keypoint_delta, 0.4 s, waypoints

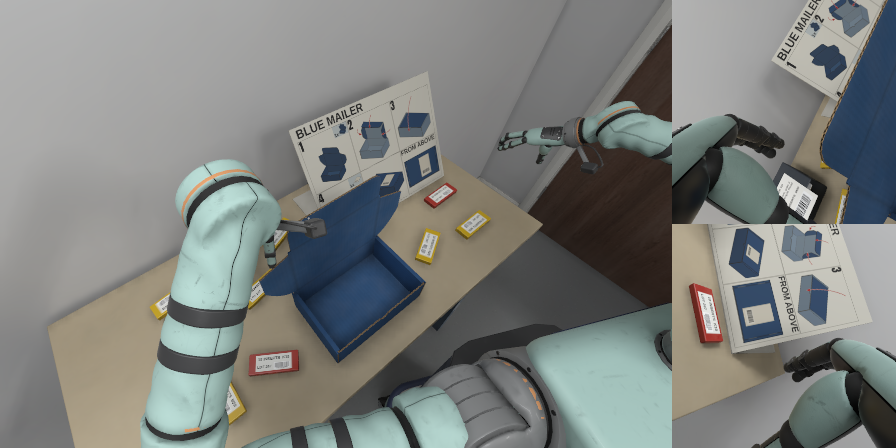R 468 548 629, -1 93 38, -91 -16 38, 81, tips 13 -10 103, 18 89 104, 3 90 105. L -107 400 279, 0 100 0, 23 0 -97, 81, tips 13 10 103, 18 -89 104, 3 -89 105. Base. Camera 695, -1 80 60, 100 1 0

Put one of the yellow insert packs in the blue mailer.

R535516507489501388512533433t500500500i500500500m500500500 L500500500500500500500500500
